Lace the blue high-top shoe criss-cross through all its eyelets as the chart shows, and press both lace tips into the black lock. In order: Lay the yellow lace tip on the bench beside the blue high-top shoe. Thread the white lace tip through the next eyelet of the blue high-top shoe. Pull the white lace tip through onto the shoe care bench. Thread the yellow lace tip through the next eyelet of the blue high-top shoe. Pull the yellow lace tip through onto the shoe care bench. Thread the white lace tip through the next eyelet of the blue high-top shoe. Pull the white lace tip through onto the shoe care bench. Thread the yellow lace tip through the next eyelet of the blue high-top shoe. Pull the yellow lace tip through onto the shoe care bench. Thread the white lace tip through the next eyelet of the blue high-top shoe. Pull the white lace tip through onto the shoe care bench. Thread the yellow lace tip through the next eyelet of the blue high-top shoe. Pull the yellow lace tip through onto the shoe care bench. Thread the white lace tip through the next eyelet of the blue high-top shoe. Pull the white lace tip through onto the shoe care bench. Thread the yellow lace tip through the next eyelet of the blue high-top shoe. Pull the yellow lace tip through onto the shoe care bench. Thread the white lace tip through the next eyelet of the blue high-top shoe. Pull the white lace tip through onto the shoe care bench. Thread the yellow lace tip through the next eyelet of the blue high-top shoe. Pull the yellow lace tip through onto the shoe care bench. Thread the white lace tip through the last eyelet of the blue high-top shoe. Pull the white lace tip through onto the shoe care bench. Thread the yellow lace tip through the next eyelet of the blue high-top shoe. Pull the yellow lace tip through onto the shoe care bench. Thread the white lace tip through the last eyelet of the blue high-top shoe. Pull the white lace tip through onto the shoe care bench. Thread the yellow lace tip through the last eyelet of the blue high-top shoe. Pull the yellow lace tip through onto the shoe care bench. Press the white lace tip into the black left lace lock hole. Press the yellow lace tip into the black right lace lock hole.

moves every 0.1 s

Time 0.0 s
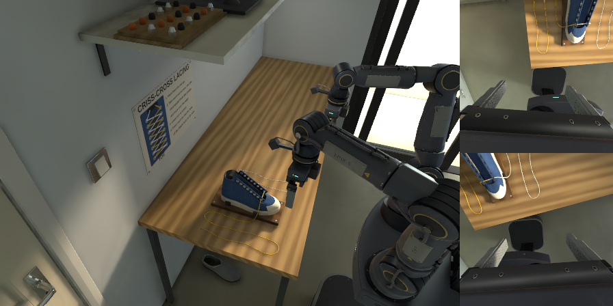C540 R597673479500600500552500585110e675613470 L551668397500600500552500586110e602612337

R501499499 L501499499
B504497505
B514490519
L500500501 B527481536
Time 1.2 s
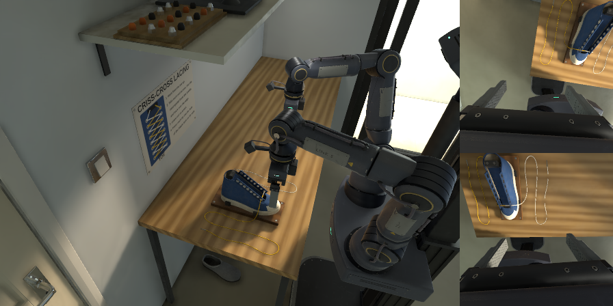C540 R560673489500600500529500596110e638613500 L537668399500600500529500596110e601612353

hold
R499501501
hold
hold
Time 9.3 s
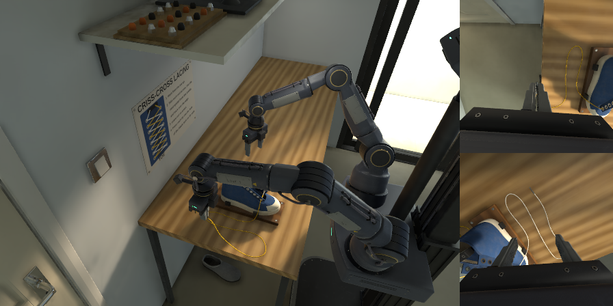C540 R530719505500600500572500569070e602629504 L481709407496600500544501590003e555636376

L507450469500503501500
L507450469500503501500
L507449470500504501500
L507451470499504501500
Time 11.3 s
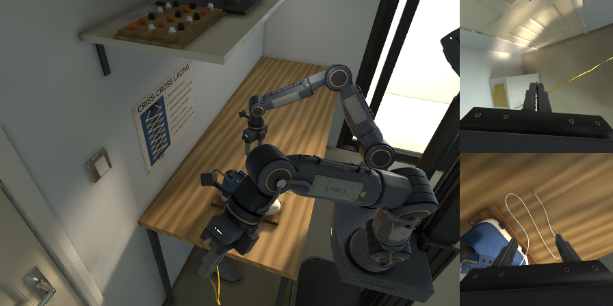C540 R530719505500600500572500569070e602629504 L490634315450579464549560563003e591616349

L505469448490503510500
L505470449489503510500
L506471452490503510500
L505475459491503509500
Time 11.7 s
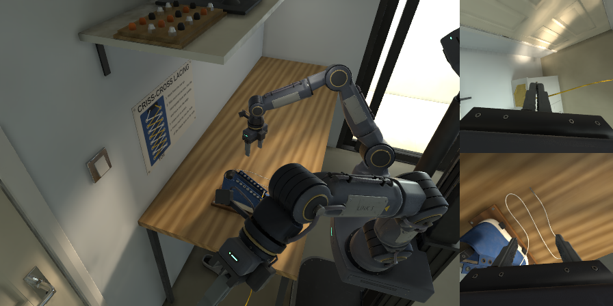C540 R530719505500600500572500569070e602629504 L491622295439566457543574552003e593616346

L504481470494502506500
L503488482496501504500
L502494493
hold
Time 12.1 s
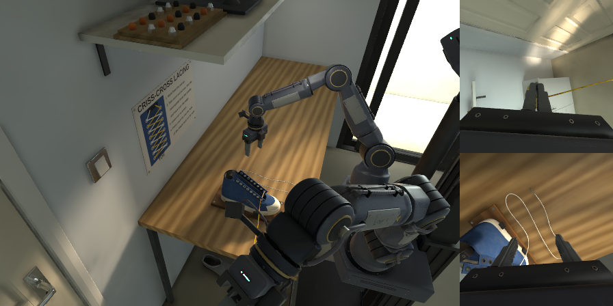C540 R530719505500600500572500569070e602629504 L492617285434559454539580546003e593617345

hold
hold
hold
hold
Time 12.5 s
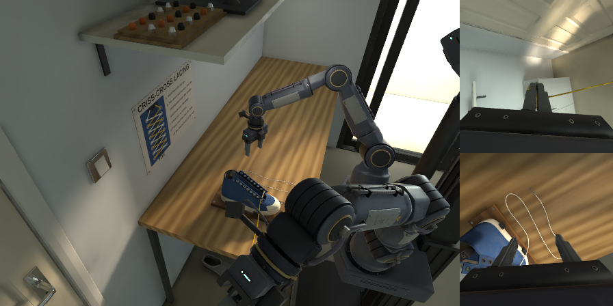C540 R530719505500600500572500569070e602629504 L492617285434559454539580546003e593617345

L502499501
L503499502
hold
L502499501
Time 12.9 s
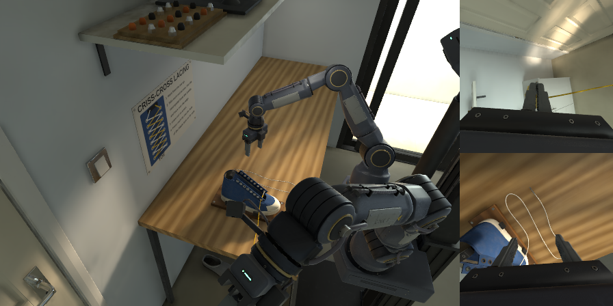C540 R530719505500600500572500569070e602629504 L492617286434559454539580546003e594617345

hold
hold
hold
hold
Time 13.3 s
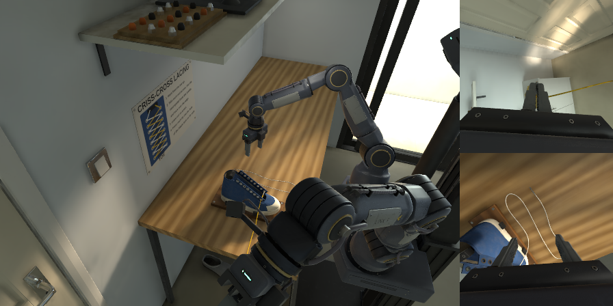C540 R530719505500600500572500569070e602629504 L492617286434559454539580546003e594617345

hold
R501500500500502500500 L502502504500501499500
R500500501500505500500 L503505508501502497500
R499500501500509501500 L505511516502503494500
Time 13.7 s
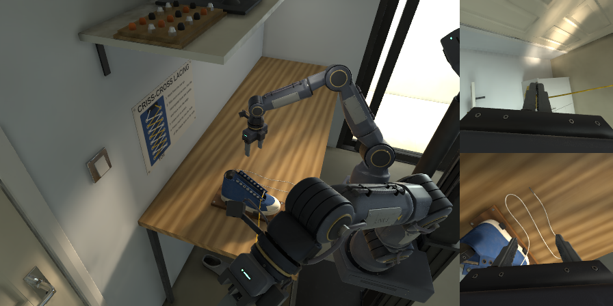C540 R530719505500600500574500567070e602629504 L492618287434561455541579546003e594616345

R498500502500513501500 L507517524503504492500
R498501502500516500500 L509524532505506488500
R497501502500518500500 L510529537506508486500
R497501501500520500500 L511533541506509484500
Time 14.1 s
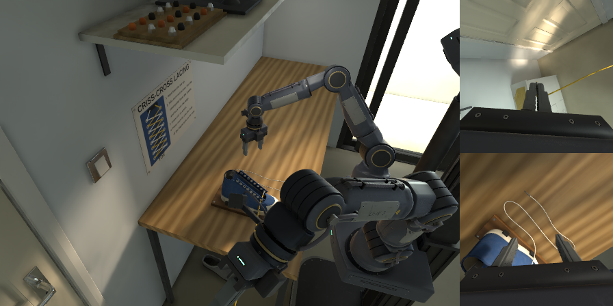C540 R528720506500600500587500550070e600629503 L495627299441572464556569546003e597615346

R497500502500520500500 L512533543506509484500
R497501502500519500500 L512532543506509484500
R496501502500519500500 L513533543506509483500
R497501501500519500500 L512533542506508483500
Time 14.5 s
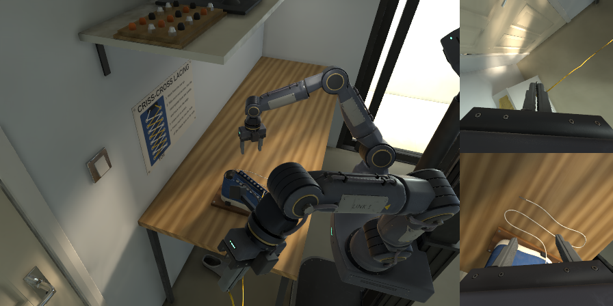C540 R527721506500600500597500524070e598630501 L500641316456587477576550542003e599615347

R497501502500520501500 L512533543507509483500
R497501502500520501500 L513533544507509483500
R497501502500520500500 L513531542506509484500
R497500502500520500500 L513531542506509484500
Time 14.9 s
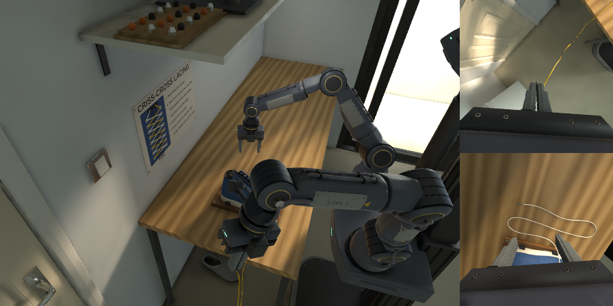C540 R525721507500600500600500495070e596630499 L505655334475596489590527535003e595615348

R497501502500519500500 L513531541506509484500
R497502502500519500500 L514533542505509486500
R497503503500519500494e495504500 L514535541504510488500
R498506505500520500500 L515536538503511491500
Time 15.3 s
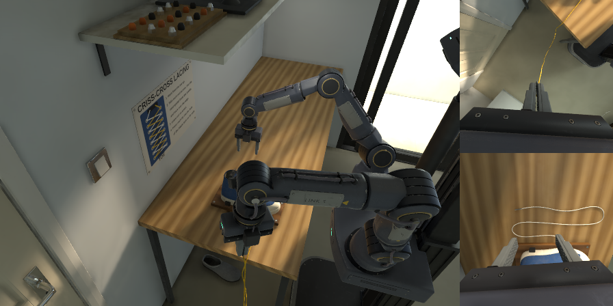C540 R523722508500600500595500468070e594631497 L510669350494600497597506524003e592616349

R499509506500520500500 L515538537503512494500
R499511507500520501500 L516539535502513497500
R498511507500519501494 L517541534501514499500
R499513508500519500500 L517541533500514500500
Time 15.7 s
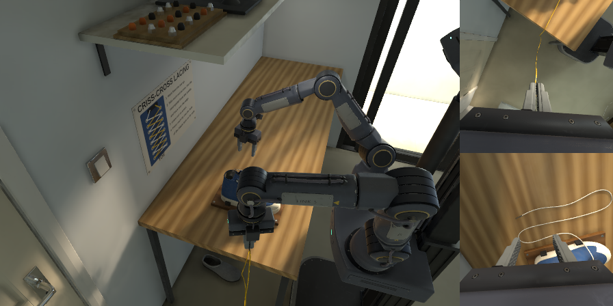C540 R522727511500600500582500443060e592633497 L516685365500600500600500506003e592615350

R499514508500519500494 L517543534500514500500
R499513508500520500500 L516543533500514500500
R499513507500520500494 L517543534500514500500
R499513508500520500500 L517542534500514500500
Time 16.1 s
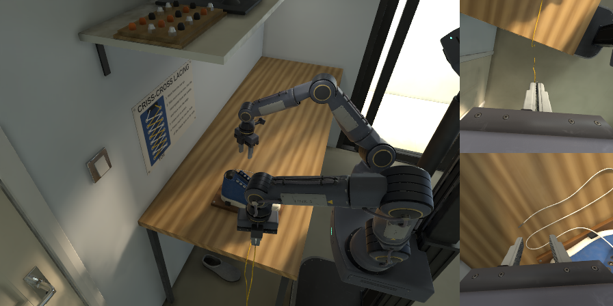C540 R521732514500600500563499422048e588637497 L522703379501600499599499486003e590616351

R499513508500519501494 L516541533501514500500e482506504
R499513508501520501500 L516542534501515500500
R499512507500519500494 L517542532501514500500
R498513507500519500500 L518543532500515501500
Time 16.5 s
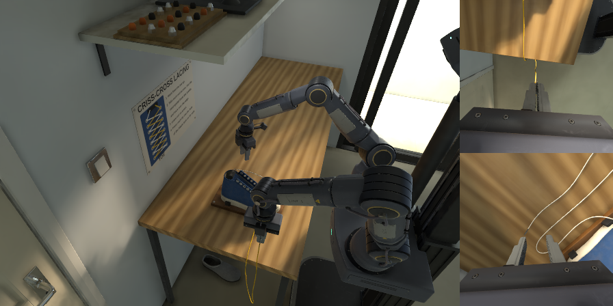C540 R521738517500600500539500408036e585640496 L529721392501600500594499466003e582618354

R499513508500519500494 L518541531500515501500
R499513508500520500500 L519538528500515500500
R499513508500520500500 L522539527501515500500
R499512507500518500500 L523539526501516500500
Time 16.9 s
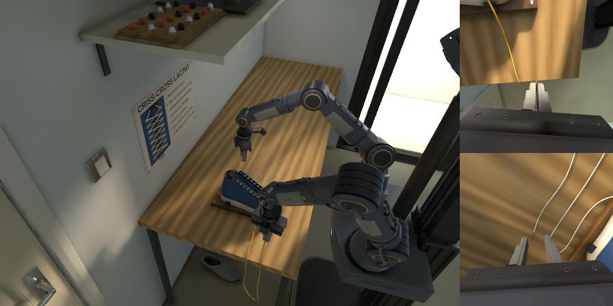C540 R520744520500600500512500401030e582644496 L537738404501600500585499447003e571623361

R500510505500515501500 L524538525501516500500
R500506504501510501500 L524536524500516500500
R500504503500506500500 L525532523500515501500
R500501501500503500500 L526527523500513501500
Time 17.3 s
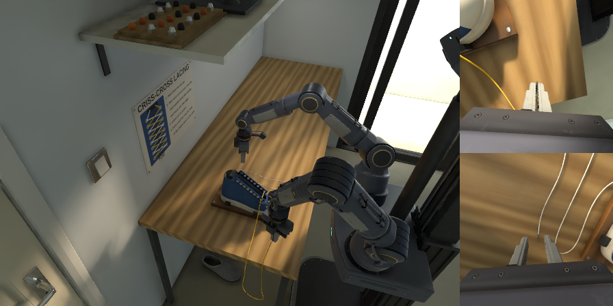C540 R519747522500600500496500400030e580646496 L546753414501600500571499429003e561629374

L527522523500511500500
L528517521500509500500
L527512520501508500500
L524508517501506500500
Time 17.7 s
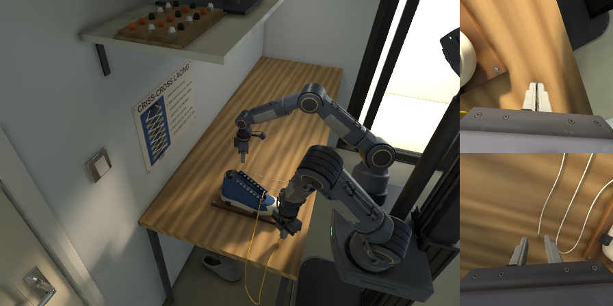C540 R519747522500600500495500400030e580646496 L557761423500600500560500420003e560632388

L520506514500505500500
L514504509500503500500
L509502506500502500527
hold
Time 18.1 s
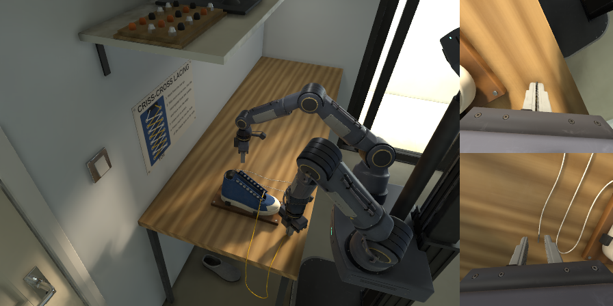C540 R519747522500600500495500400030e580646496 L563763427500600500556500417003e561633395

hold
L501499499
hold
hold
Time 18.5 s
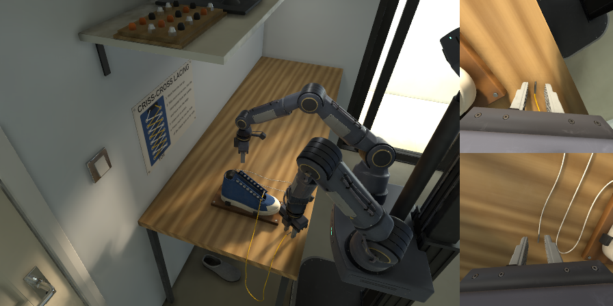C540 R519747522500600500495500400030e580646496 L564763427500600500556500417030e561633395

hold
hold
hold
hold
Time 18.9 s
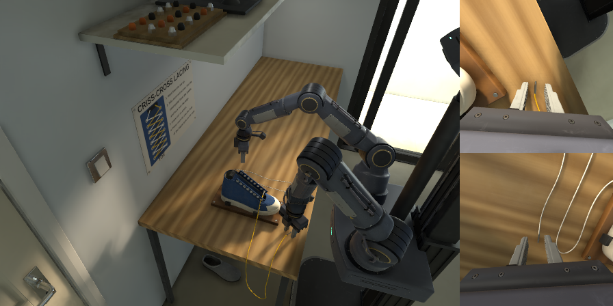C540 R519747522500600500495500400030e580646496 L564763427500600500556500417030e561633395

L500500499
hold
L500500499
hold
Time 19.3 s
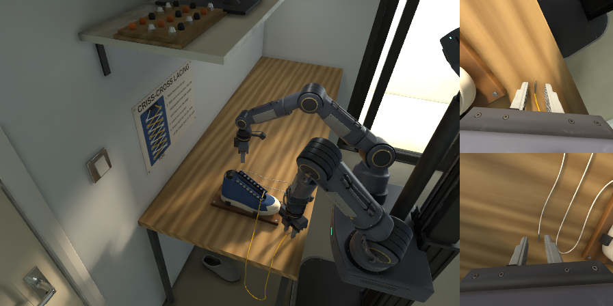C540 R519747522500600500495500400030e580646496 L563763427500600500556500417030e561633395

hold
hold
hold
hold
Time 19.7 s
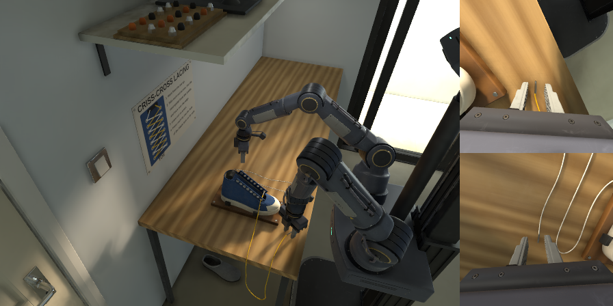C540 R519747522500600500495500400030e580646496 L563763427500600500556500417030e561633395

R500503499500500500494 L501497499
R498509498 L501493499
R496518497 L501487499
R495524497500500500494 L501481499
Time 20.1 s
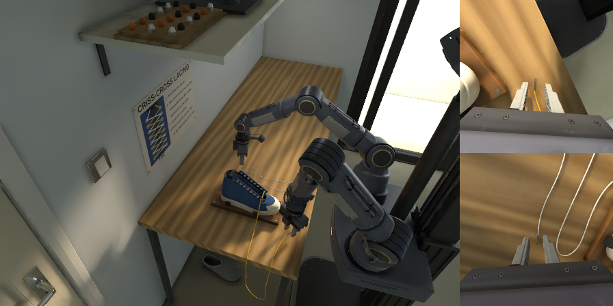C540 R518752522500600500495500400018e578649496 L563759427500600500556500417030e562631393

R494526497 L500476499
R495525498 L501473500
R497520498 L501475500
R499514499 L501478500
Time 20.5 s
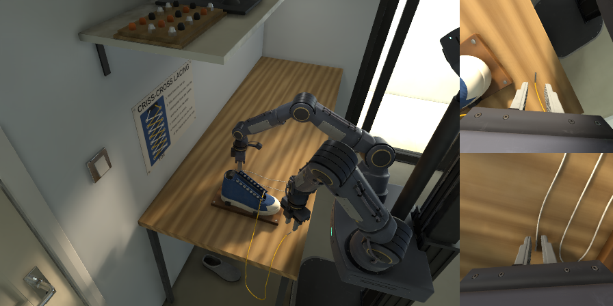C540 R516762521500600500495500400018e574656496 L563749427500600500556500417030e566626384

R500508499 L500484499
R500504500 L500490499
L501495500
hold
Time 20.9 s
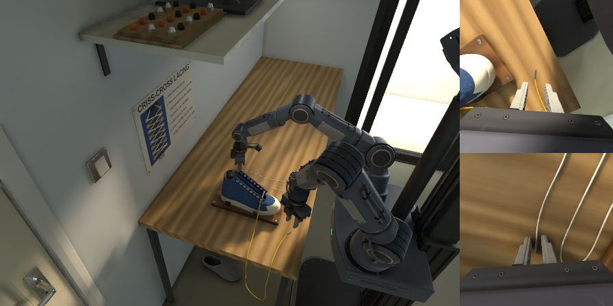C540 R516764521500600500495500400018e574658496 L563745427500600500556500417030e568624380

hold
R501499500500500500494
hold
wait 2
R501500499500500500496
